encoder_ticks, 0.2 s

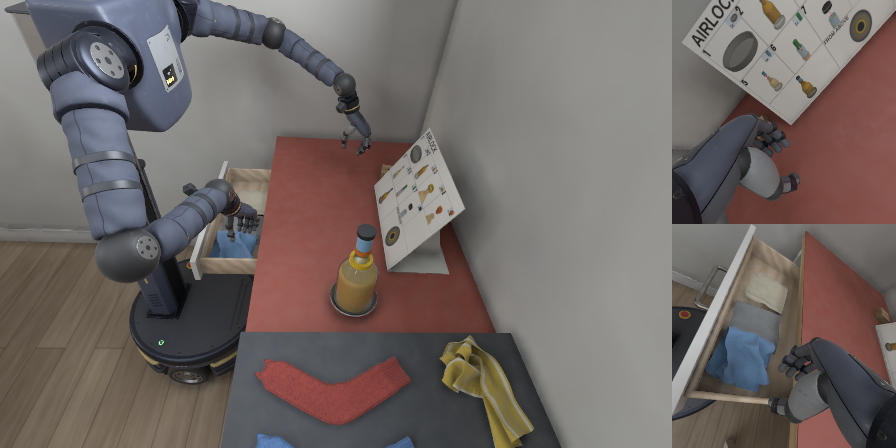R joints 28 49 -87 121 27 -49 8, 251 -101 802, -5 -16 -99, 29 94 -17, 36, tips 15 21 125, 21 72 125, 4 72 125, -13 73 121, -28 75 109. L joints 68 44 -88 80 65 -54 30, 599 250 913, -25 5 -97, -95 20 25, 39, tips 15 -20 124, 21 -74 126, 4 -74 125, -13 -74 122, -27 -76 109. Torso joints 809. Base. Camera 492 -847 1572, 5 73 -69, 100 1 8
2368,2606,1055,3430,2359,1493,2142,36,15,21,125,21,72,125,4,72,125,-13,73,121,-28,75,109,2821,2550,1051,2956,2789,1429,2392,39,15,-20,124,21,-74,126,4,-74,125,-13,-74,122,-27,-76,109,809,0,0,2048

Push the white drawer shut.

2330,2620,1066,3449,2302,1501,2181,54,15,9,125,21,84,125,4,85,125,-13,84,121,-28,87,109,2821,2551,1050,2959,2787,1428,2395,39,15,-20,124,21,-74,125,4,-74,125,-13,-74,122,-27,-76,109,809,0,0,2048
